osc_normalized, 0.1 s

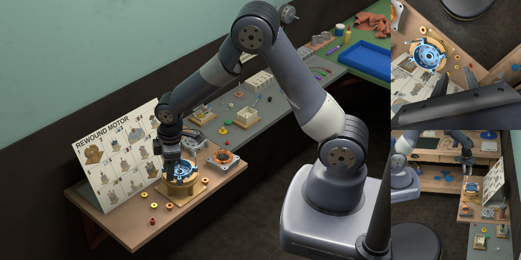R 519 27 154, 6 1 -100, -52 86 -2, 40. Base. Camera 54 1064 1189, 27 -74 -62, -94 -34 -1

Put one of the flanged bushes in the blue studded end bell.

[0.005, 0.013, -0.089, 0.002, 0.011, 0.106, 0.28, 0.000, 0.000, 0.000]
